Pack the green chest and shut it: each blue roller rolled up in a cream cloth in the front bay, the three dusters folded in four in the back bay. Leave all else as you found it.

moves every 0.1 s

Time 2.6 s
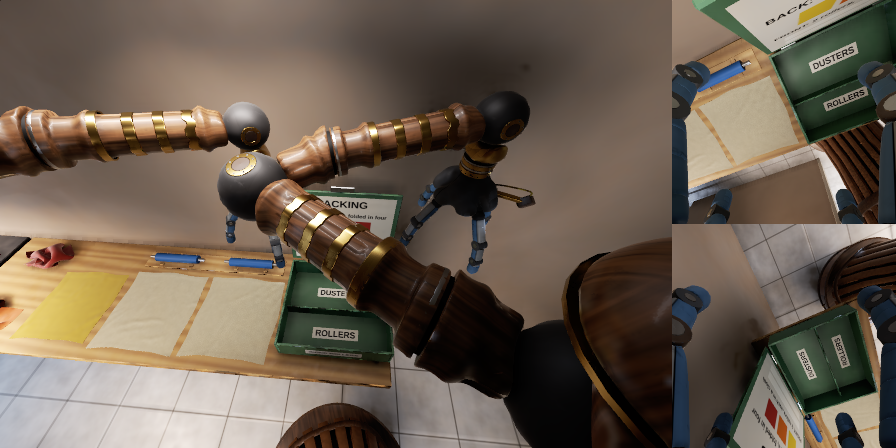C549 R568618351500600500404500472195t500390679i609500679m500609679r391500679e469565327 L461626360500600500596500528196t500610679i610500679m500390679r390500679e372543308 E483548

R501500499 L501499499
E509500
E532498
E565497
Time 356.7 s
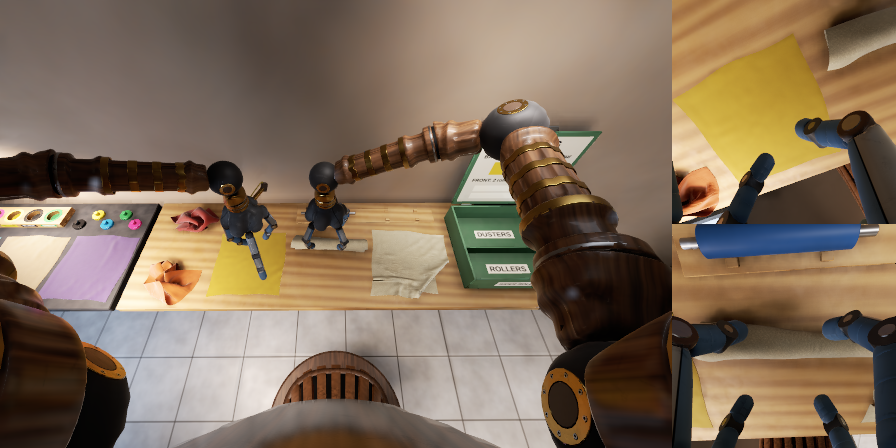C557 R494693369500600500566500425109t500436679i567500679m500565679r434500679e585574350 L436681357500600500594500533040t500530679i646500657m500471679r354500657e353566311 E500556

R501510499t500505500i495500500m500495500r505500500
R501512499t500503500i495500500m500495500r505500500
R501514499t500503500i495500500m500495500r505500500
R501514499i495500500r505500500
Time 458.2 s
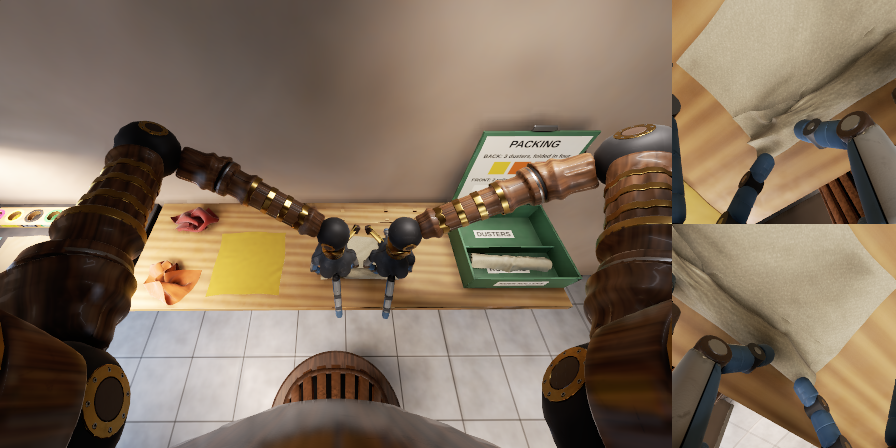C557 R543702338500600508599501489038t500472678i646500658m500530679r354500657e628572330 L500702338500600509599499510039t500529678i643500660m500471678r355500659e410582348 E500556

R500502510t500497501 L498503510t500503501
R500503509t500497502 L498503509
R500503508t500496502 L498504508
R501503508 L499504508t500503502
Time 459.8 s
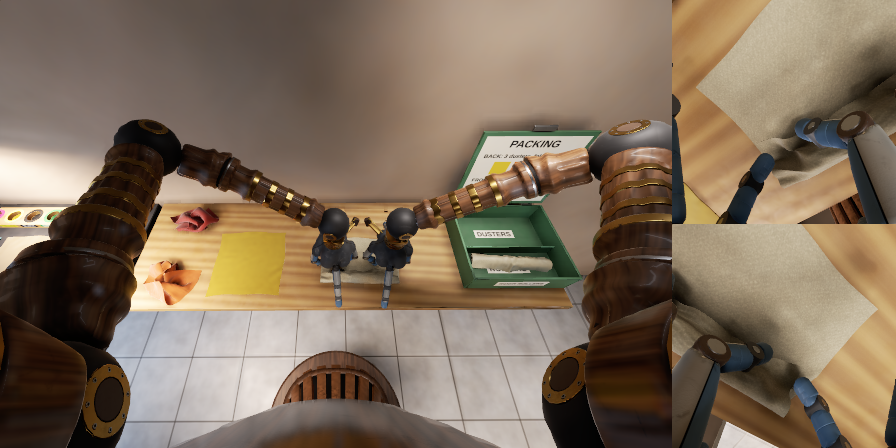C557 R543704345500600508599501489040t500470679i646500658m500530679r354500657e626572331 L500704346500600509599499510040t500530679i643500660m500471678r355500659e410582348 E500556

hold
L499499499
hold
R499498499 L499498499
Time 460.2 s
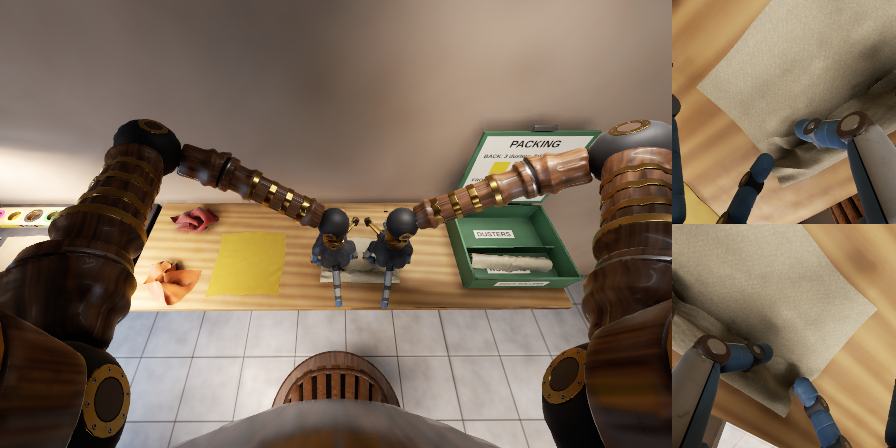C557 R543704345500600508599501489040t500470679i646500658m500530679r354500657e626572331 L499704346500600509599499510040t500530679i643500660m500471678r355500659e410581348 E500556

R499494499 L500494499
R500489497 L500490497
R500491486 L499492486
R499496473 L499496474
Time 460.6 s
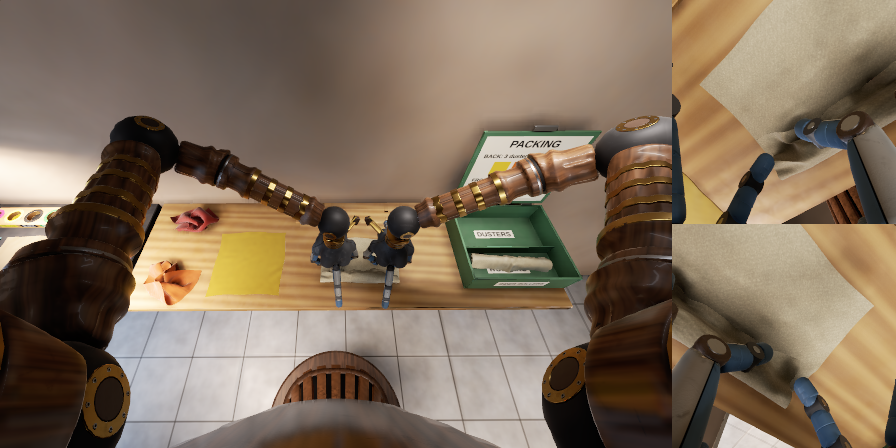C557 R543701343500600508599501489040t500470679i646500658m500530679r354500657e627570331 L500701344500600509599499510040t500530679i643500660m500471678r355500659e410580348 E500556

R499499467 L499499468
R499500469 L500500469
R500503481500500500500 L500502481
R500505493 L499504493
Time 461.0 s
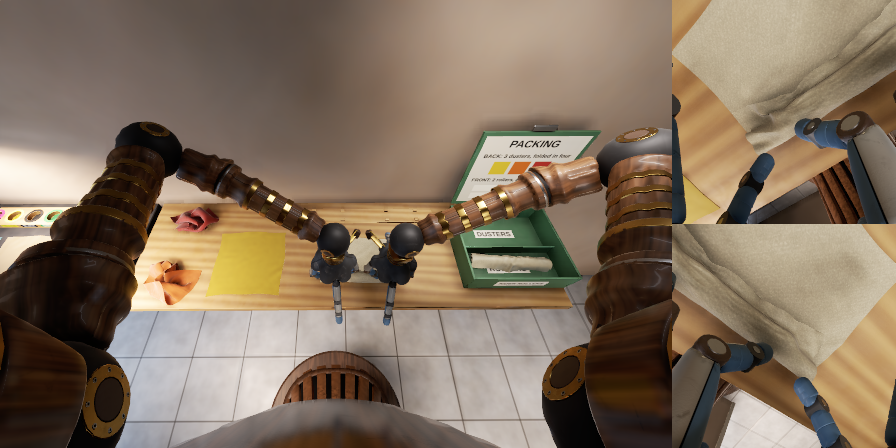C557 R543701332500600509599501489040t500470679i646500658m500530679r354500657e630574329 L500701333500600510599499510040t500530679i643500660m500471678r355500659e410583348 E500556

R499505499 L499506499
R499504500 L499505500
L498504499t500501500
L498503499
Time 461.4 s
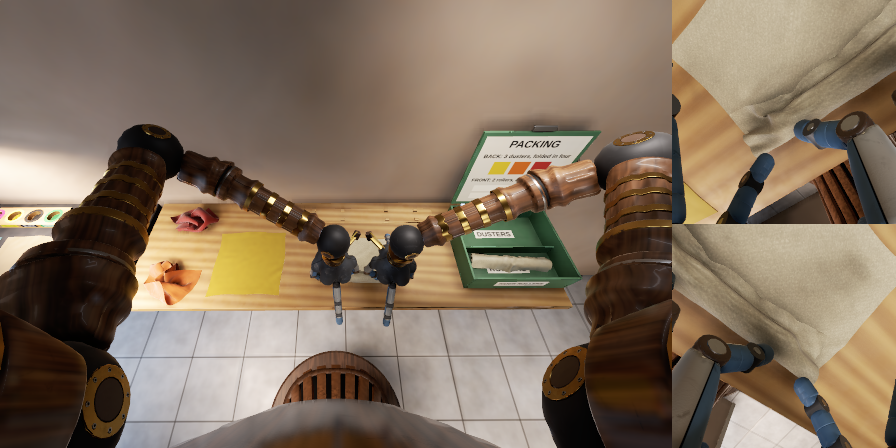C557 R543703331500600509599501489039t500471678i646500658m500530679r354500657e630575329 L500703333501600510599498510039t500528678i643500660m500470678r355500659e410584348 E500556

R500502502 L498503502t500502501
R500501506t500498501 L498502505
R500501509 L498501508
R500500510t500498502 L498501510t500503501
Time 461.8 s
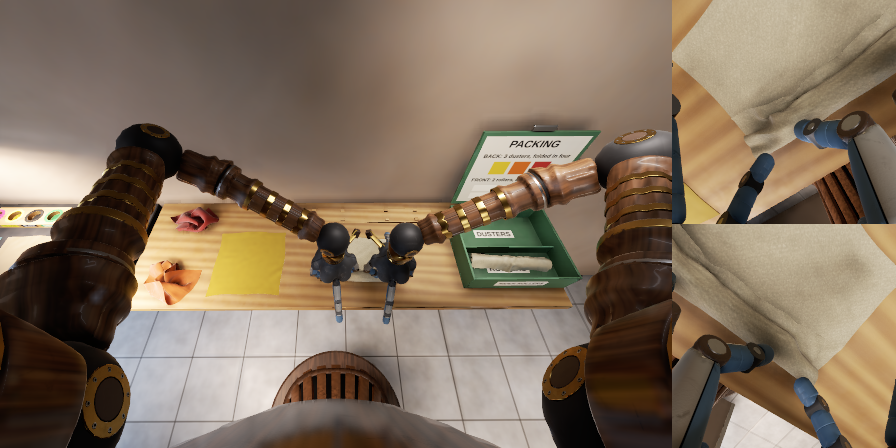C557 R543703334499600509599502489039t500472678i646500658m500530679r354500657e629574329 L500702335501600510599498510039t500529678i643500660m500470678r355500659e410583348 E500556

R500500510 L498501510
R500501509t500497502 L498501509
R500501508 L498502509t500502502
R500502508t500496502 L499502508t500502502
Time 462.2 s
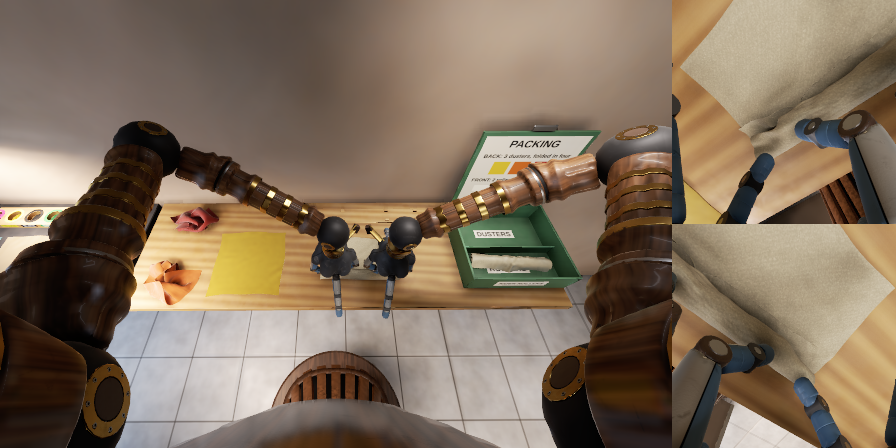C557 R543702338499600508599501489039t500472679i646500658m500530679r354500657e629573330 L500702339501600509599498510040t500530678i643500660m500470678r355500659e409582348 E500556

R500502508 L498502508
R500502507t500496502 L498502507
R500502506t500495502 L498503507
R499502506 L499503506
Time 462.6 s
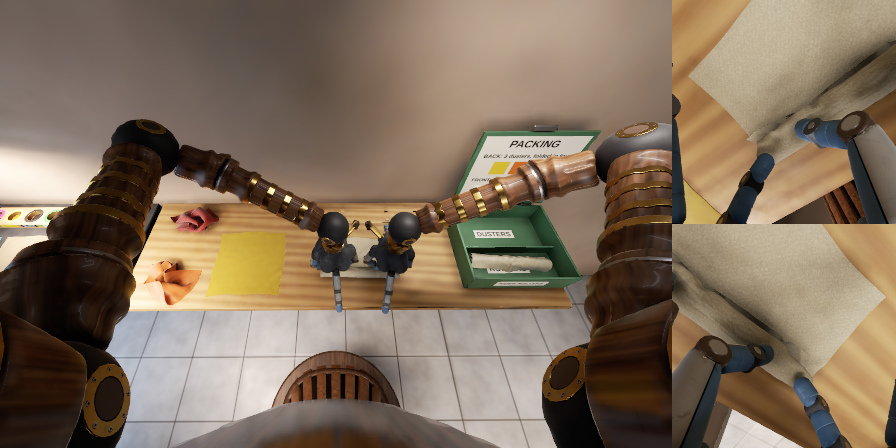C557 R543702341500600508599501489039t500471679i646500658m500530679r354500657e628572330 L500702342501600509599498510040t500530679i643500660m500470678r355500659e409581348 E500556

R499502504 L499502504
R499502502 L499502503
R499502501
Rt500495502
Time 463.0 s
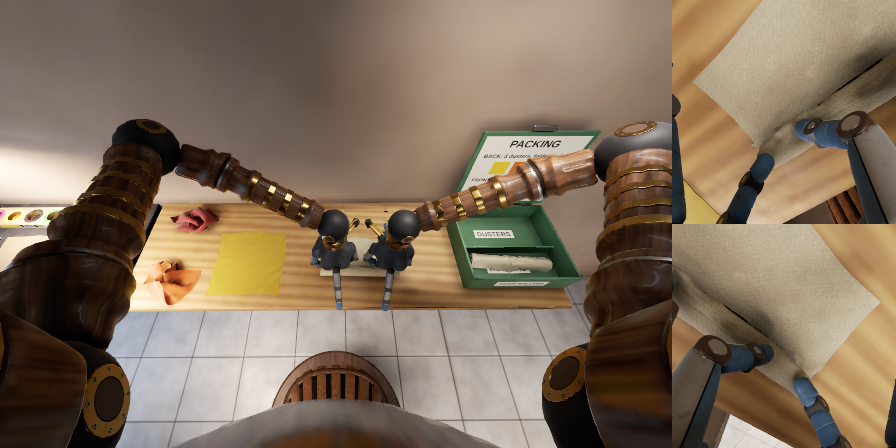C557 R543703343500600508599501489039t500471679i646500658m500530679r354500657e628572330 L500703344500600509599499510040t500530679i643500660m500470678r355500659e409581348 E500556

hold
hold
Rt500494502 L498495498
L498490497
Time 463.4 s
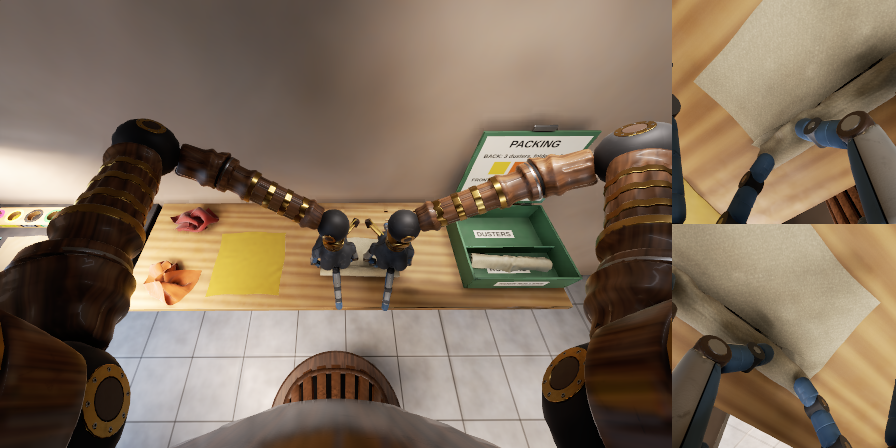C557 R543703343500600508599501489039t500471679i646500658m500530679r354500657e628572330 L500702344500600509599499510041t500531680i643500660m500470678r355500659e409581348 E500556

L499492494t500500499
L500498489t500499499
L500501486
L499501486t500499500
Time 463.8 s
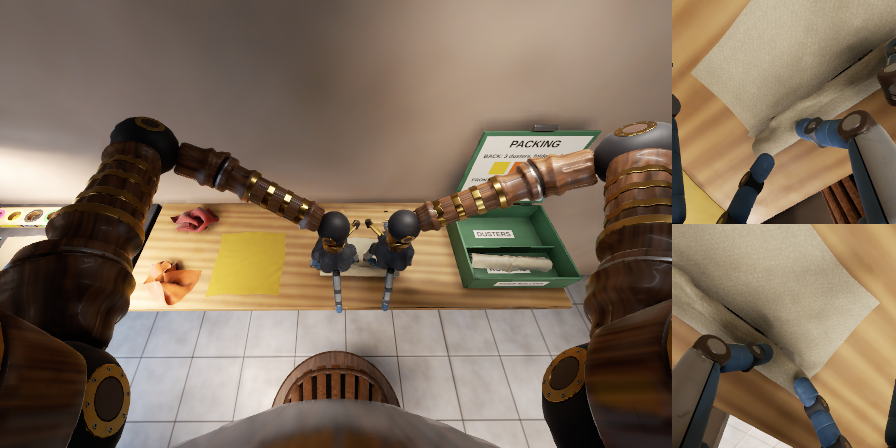C557 R543703343500600508599501489040t500470679i646500658m500530679r354500657e628572330 L500700340500600510599499510041t500531679i643500660m500470678r355500659e409581348 E500556

L499503491
L499505496
L499505499
L499504500
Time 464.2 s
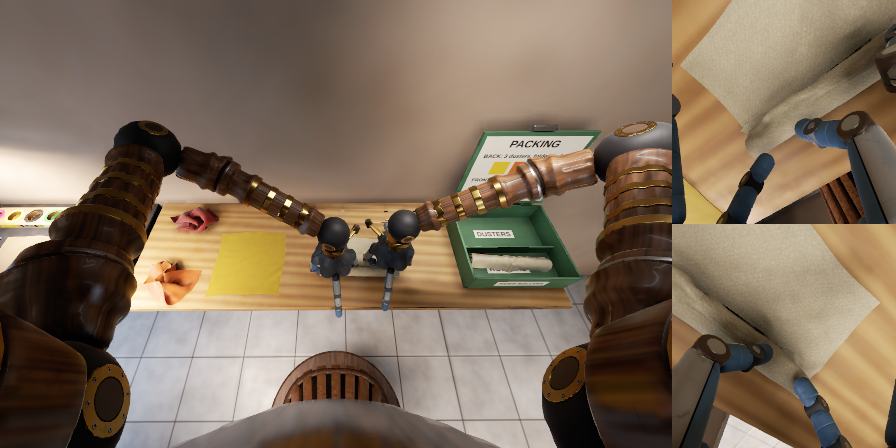C557 R543703343500600508599501489040t500470679i646500658m500530679r354500657e628572330 L500702338500600509599499510040t500529679i643500660m500470678r355500659e410582348 E500556

L499503500
R499500498
R499495499
R499491498e497491503 Lt500502501
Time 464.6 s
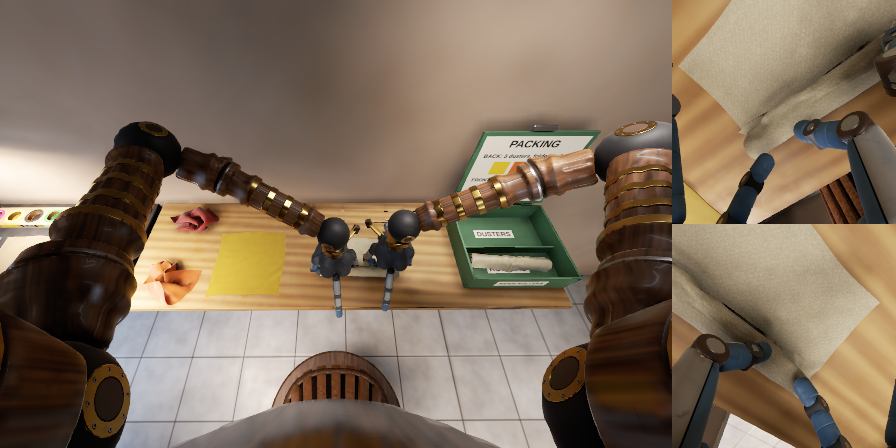C557 R543702343500600508599501489044t500466680i646500658m500530679r354500657e628571331 L500702338500600510599499510038t500528678i643500660m500470678r355500659e409583348 E500556

R499493493t500502500
R499497488t500504499 Lt500503501
R499500486t500504498
R499501486
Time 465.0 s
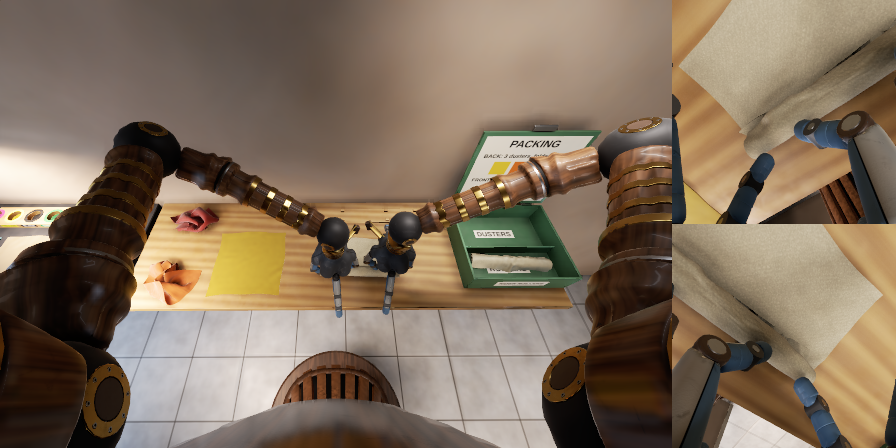C557 R543700339500600508599501489041t500469680i646500658m500530679r354500657e628570330 L500702338501600510599498510039t500529678i643500660m500470678r355500659e410583348 E500556

R499503491 Lt500503502
R500505497
R500505499 Lt500504502
R499504499
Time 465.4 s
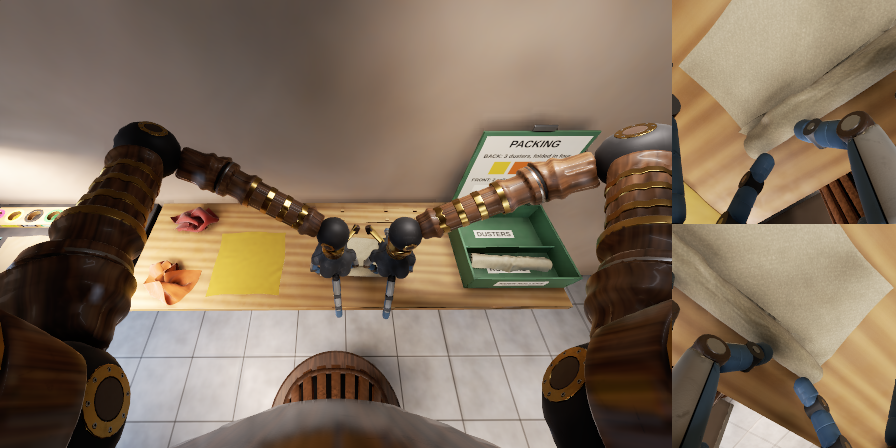C557 R543702337500600508599501489040t500470679i646500658m500530679r354500657e628572330 L500702338501600510599499510039t500529678i643500660m500470678r355500659e409583348 E500556

R499502499 Lt500504502
Lt500504502
R500501502t500499501 L499501503
R500500506 L499501506
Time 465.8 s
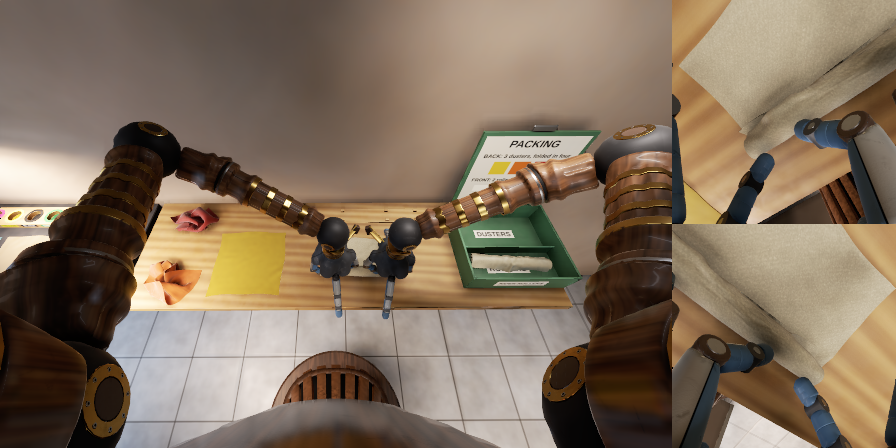C557 R543703337500600509599501489039t500471678i646500658m500530679r354500657e628573330 L500702338500600510599499510039t500529679i643500660m500470678r355500659e410582348 E500556

R500500509 L499501510t500504502
R500500510t500498502 L499500511
R500500510 L499501511
R500501510 L499502510t500504502
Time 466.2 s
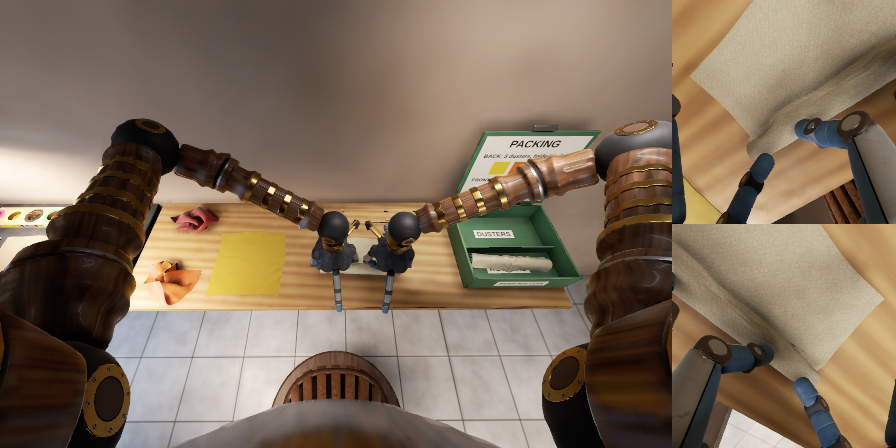C557 R543702341500600508599501489038t500472679i646500658m500530679r354500657e628571331 L500702343500600509599499510040t500529679i643500660m500470678r355500659e409581348 E500556

R500501509 L498502510
R500502509t500496502 L498502509
R500502508 L499503508t500504502
R500502507 L499503508
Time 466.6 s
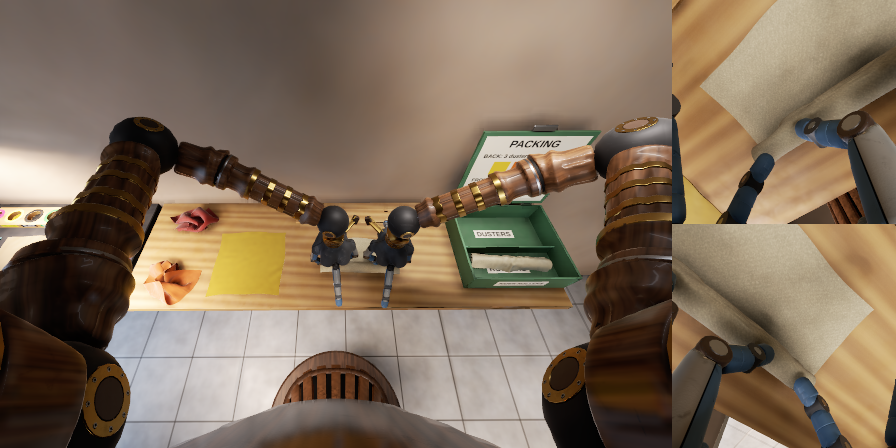C557 R543702345500600508599501489039t500472679i646500658m500530679r354500657e627570331 L500702347501600509599499510040t500530679i643500660m500470678r355500659e409580348 E500556

R499502507t500496501 L499503507
R499502506 L499503506
R499502504t500495501 L499502504
R499501502 L499502502t500503501
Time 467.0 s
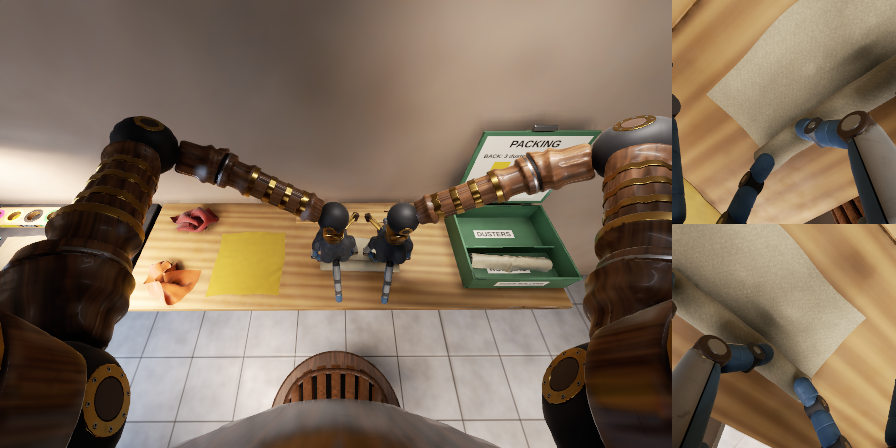C557 R544703348500600508599501488040t500470679i646500658m500530679r354500657e626570332 L500702350500600509599499510041t500531680i643500660m500470678r355500659e409580348 E500556

L499501501
Rt500498501
R499499499t500499501 Lt500501500
Lt500499499
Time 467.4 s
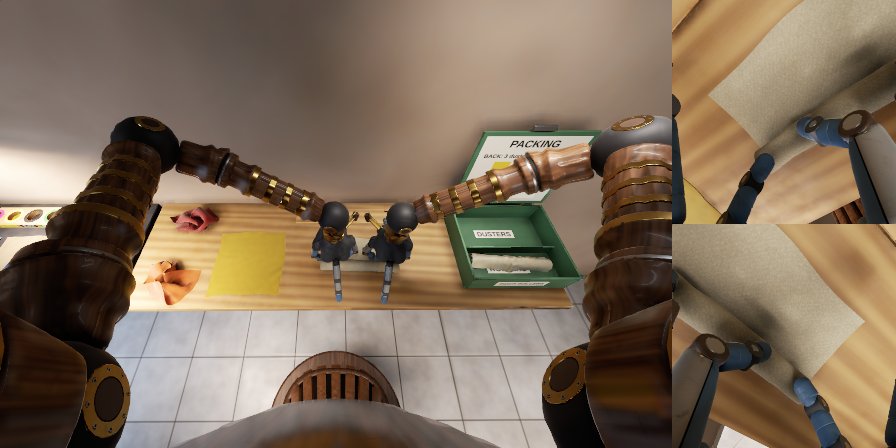C557 R543703349500600508599501489043t500468680i646500658m500530679r354500657e626570332 L500703350500600509599499510043t500533680i643500660m500470678r355500659e410580348 E500556

Rt500500501 L499499499
Rt500501500 L499494499t500498499
L499490498
Rt500502499 L499492492t500498500
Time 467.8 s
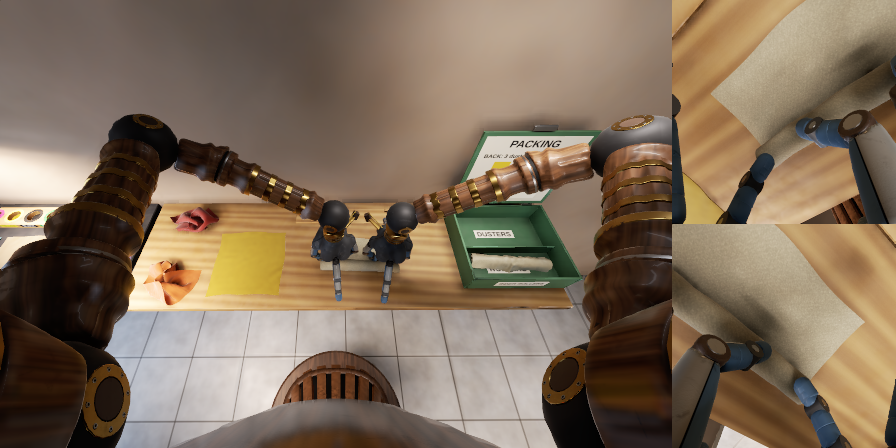C557 R543703349500600508599501489042t500468680i646500658m500530679r354500657e626570332 L500701350500600509599499510041t500531679i643500660m500470678r355500659e409579348 E500556

L500497486
Rt500502499 L500501484
L499503485
L499504490
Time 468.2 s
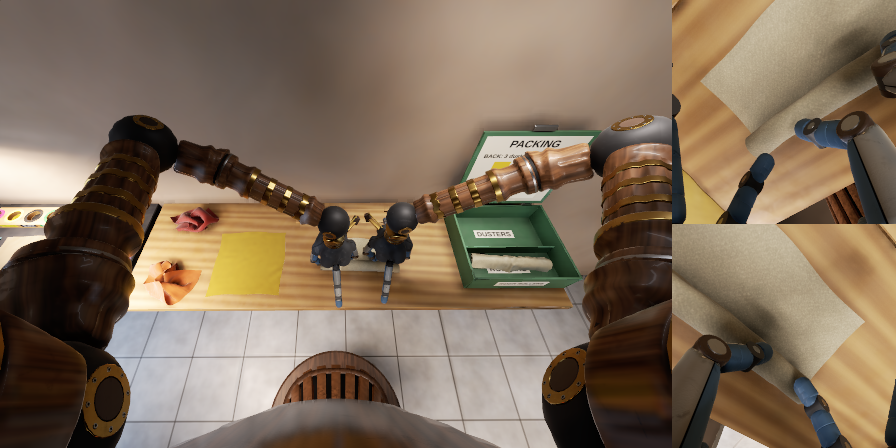C557 R543703349500600508599501489041t500470679i646500658m500530679r354500657e626570332 L500701344500600510599499510040t500530679i643500660m500470678r355500659e409580348 E500556

L499505496
L499505499
L499504499
L499502499
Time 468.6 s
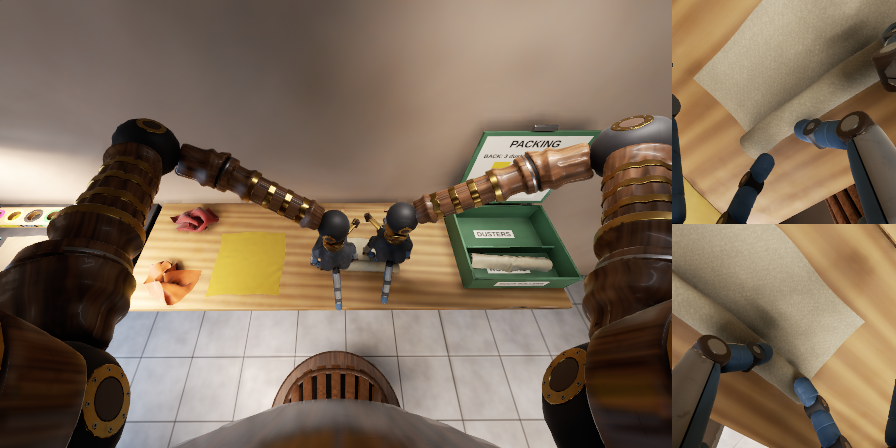C557 R543703349500600508599501489040t500470679i646500658m500530679r354500657e626570332 L500702343500600510599499510039t500529678i643500660m500470678r355500659e410581348 E500556

R499499499 L499502499
R499494499 Lt500502500
R499489498 Lt500502501
R500492492
